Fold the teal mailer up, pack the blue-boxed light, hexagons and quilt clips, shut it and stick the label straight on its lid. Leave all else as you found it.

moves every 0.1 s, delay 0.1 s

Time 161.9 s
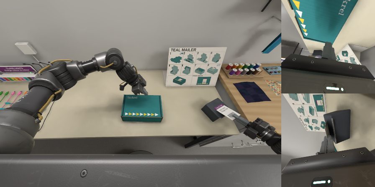C555 R641651317453528584513596475000e660572239 L512641348551586498502501600000e420581329 E500555

R500477493517500509500
R495477494515500508500
R486478496510502505500
R477478499505504502500
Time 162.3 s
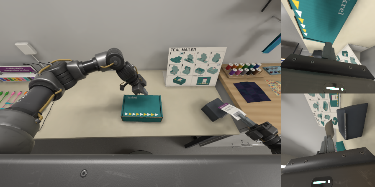C555 R640642314451504587502600496000e658581234 L512641348550587499502500600000e420581329 E500555

R465479503501505500500
R456482505500505500500
R451486505500505500500
R450489505500505500500
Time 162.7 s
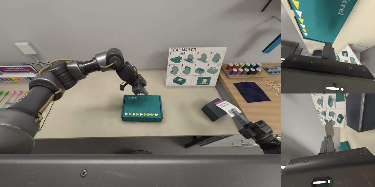C555 R625634315458502591501600498000e660573235 L512641348550587499502500600000e420581329 E500555

R449493505500504500500
R448496505500504500500
R447499505500505500500e491532494
R447499506500505500500
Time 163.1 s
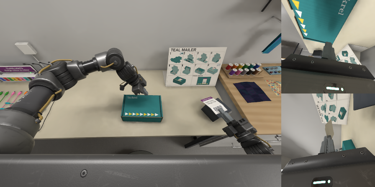C555 R604631318465502594501600498000e659577234 L512641348550587499502500600000e420581329 E500555

R448500506500505500500
R449500505500505500500
R448500505500505500500
R448500505500504500500
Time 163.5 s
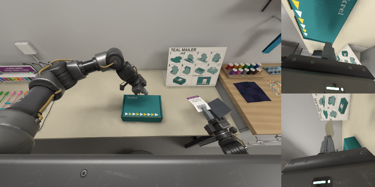C555 R583631320473502596501600498000e651596231 L512641348550587499502500600000e420581329 E500555

R448500505500504500500
R448500505500505500500e449557496
R448500505500505500500e442555498
R448500505500505500500e437550497
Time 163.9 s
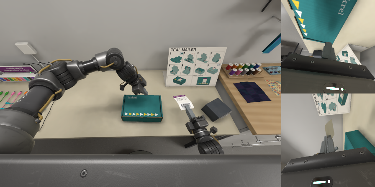C555 R562631322480502598500600498000e634620228 L512641348550587499502500600000e420581329 E500555

R448500505500505500500e432544497
R449501505500505500500
R449505505500505500500
R450509505500505500500
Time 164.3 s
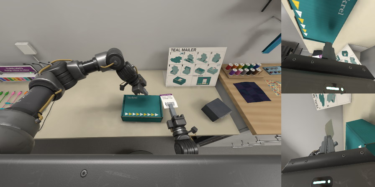C555 R540632324487502599500600498000e606639227 L512641348550587499502500600000e420581329 E500555

R451514505500505500500
R453519504500505500500
R458523504500505500500e450507503
R465525503500504500500
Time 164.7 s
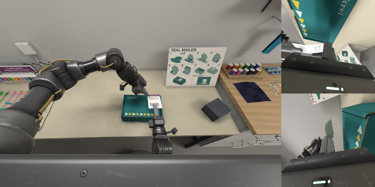C555 R520638326494502600500600498000e579646226 L512641348550587499502500600000e420581329 E500555

R473523503500503500500
R480518502500503500500
R489511501
hold
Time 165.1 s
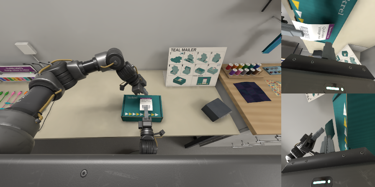C555 R510647327499501600500600499000e564647227 L512641348550587499502500600000e420581329 E500555

hold
hold
hold
R500506501
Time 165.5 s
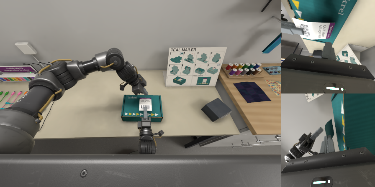C555 R509647327500501600500600499000e562647227 L512641348550587499502500600000e420581329 E500555

R500513501 L500502500
R500516502 L500514499
R500514502 L501527498
R500509501 L500531498
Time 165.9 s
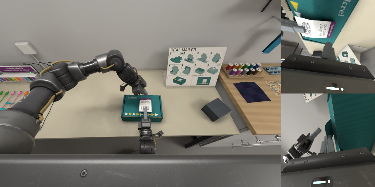C555 R509652328500501600500600499000e562647228 L512644348550587498502500600000e420583329 E500555

L500525499
L500518499
L500513498
R500500500 L500510499
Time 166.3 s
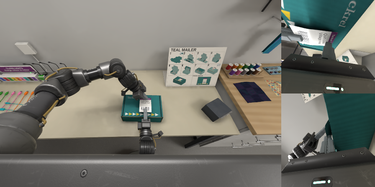C555 R509654328500501600500600499000e562647228 L512654348550587498502500600000e421589327 E500555

L500508500
L500506500
L500507500
L500507500
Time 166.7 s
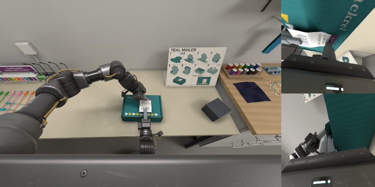C554 R510654329500502600500600498000e562647228 L512656348551586499502500600000e421591326 E500555

hold
hold
R499500500500500500514
R499498500
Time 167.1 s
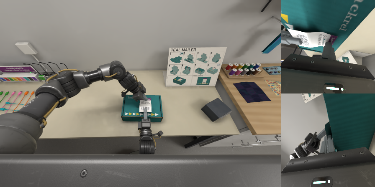C554 R510654329500502600500600498000e562647228 L512656348551586499502500600000e421591326 E500555

R500497500
R500500500
R500499500
R500499495
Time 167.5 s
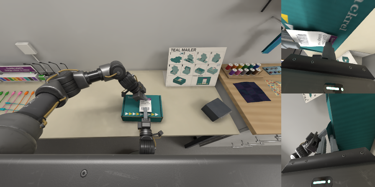C554 R510652329500502600500600498014e562647228 L512656348551586499502500600000e421591326 E500555

R500499488
R500499480 L500504500
R500499477 L500500499
R501499475 L500495492
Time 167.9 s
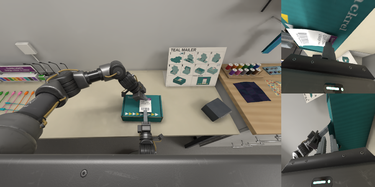C554 R509652322499502600500600498014e563646224 L512656348551586499502500600000e421591326 E500555

R500500473 L500491483
R500499472500500500500 L499495477
R500499473e505496485 L499504476
R500500483 L499509484
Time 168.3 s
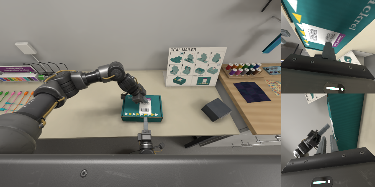C554 R509651311499502600500600498014e564645216 L512654341550587499502500600000e419591325 E500555

L500509494
L500507500
L500507500
hold
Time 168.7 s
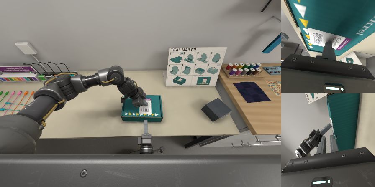C554 R509652308499502600500600498014e565644214 L512656338551586499502500600000e418594324 E500555

hold
hold
hold
hold
hold
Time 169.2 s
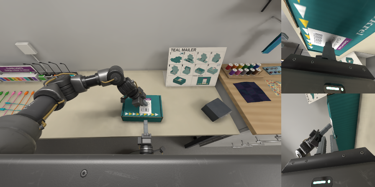C554 R509652308500502600500600498014e565644214 L512656338551586499502500600000e418594324 E500555

L500504500
L500500499
L500495492
L500491484
L499495478e496500499
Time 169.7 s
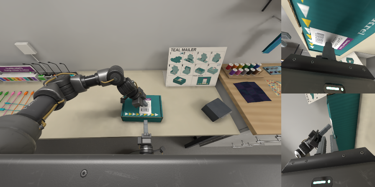C555 R509651308500502600500600498014e565644213 L512656336550586499502500600000e418594323 E500555

L499504477e495505496
L500509484
L500508495
L500507500
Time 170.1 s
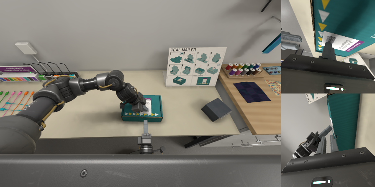C554 R509652308500502600500600498014e565644214 L512656328550587499502500600000e416595323 E500555

L500507500
hold
hold
hold
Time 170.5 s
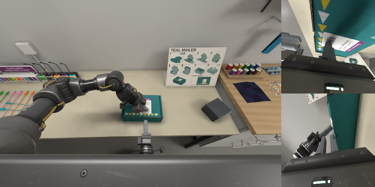C554 R509652309500502600500600498014e565644214 L512657329551586499502500600000e416596323 E500555

hold
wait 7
R505494501500500500513 L500502500
R510488500500500500526 L500496500
R514482498 L499484500
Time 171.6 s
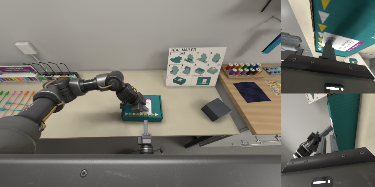C554 R510651308500502600500600498014e566644214 L512657328551586499502500600000e416596323 E500555

R516477496500500500527 L497470500500500500516
R518473495 L491461500
R519473496500500500513 L484458500500500500537
R518475497 L475460501e476469505
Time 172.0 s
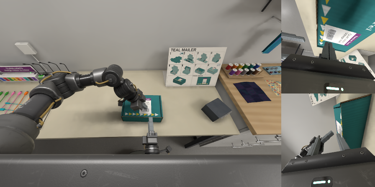C555 R515643307499502600500600498054e572643211 L511648328550586499502500600000e415590325 E500555

R515479498501500500514 L467466502500500500537e468462502
R512482498 L464471501e465463498
R509486498 L464475500499501500530e465473493
R505492498 L470480500
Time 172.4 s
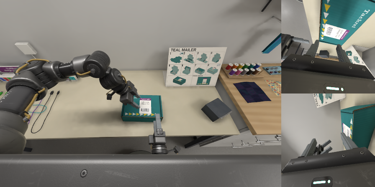C555 R523632306499502600500600498080e577642209 L498631329550586500502499600059e403575326 E500555

L477484501
L488492501
R501500501
L500500500
